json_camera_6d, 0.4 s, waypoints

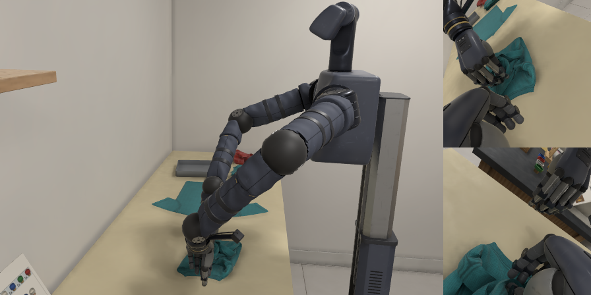R -40 347 1386, -3 97 24, -20 23 -95, 5, tips 15 39 123, 21 59 126, 4 59 124, -13 61 123, -29 62 110. L -45 361 1198, -3 97 24, -7 24 -97, 33, tips 15 -23 124, 21 -71 125, 3 -71 125, -12 -72 121, -27 -74 109. Base. Camera 726, 3 -97 -24
{"right": {"position": [-0.040, 0.347, 1.386], "rotation": [0.980, 0.073, -0.186, -0.198, 0.233, -0.952], "gripper": 0.005, "thumb": [0.015, 0.039, 0.123], "index": [0.021, 0.059, 0.126], "middle": [0.004, 0.059, 0.124], "ring": [-0.013, 0.061, 0.123], "little": [-0.029, 0.062, 0.110]}, "left": {"position": [-0.045, 0.361, 1.198], "rotation": [0.997, 0.047, -0.058, -0.067, 0.242, -0.968], "gripper": 0.033, "thumb": [0.015, -0.023, 0.124], "index": [0.021, -0.071, 0.125], "middle": [0.003, -0.071, 0.125], "ring": [-0.012, -0.072, 0.121], "little": [-0.027, -0.074, 0.109]}, "base": [0.000, 0.000, 0.000]}

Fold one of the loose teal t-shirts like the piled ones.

{"right": {"position": [-0.040, 0.344, 1.382], "rotation": [0.980, 0.073, -0.185, -0.197, 0.233, -0.952], "gripper": 0.032, "thumb": [0.015, 0.023, 0.125], "index": [0.021, 0.071, 0.125], "middle": [0.004, 0.071, 0.126], "ring": [-0.012, 0.071, 0.122], "little": [-0.028, 0.072, 0.109]}, "left": {"position": [-0.045, 0.361, 1.198], "rotation": [0.997, 0.047, -0.057, -0.067, 0.241, -0.968], "gripper": 0.034, "thumb": [0.015, -0.022, 0.124], "index": [0.021, -0.071, 0.125], "middle": [0.004, -0.072, 0.126], "ring": [-0.012, -0.072, 0.121], "little": [-0.027, -0.073, 0.109]}, "base": [0.000, 0.000, 0.000]}
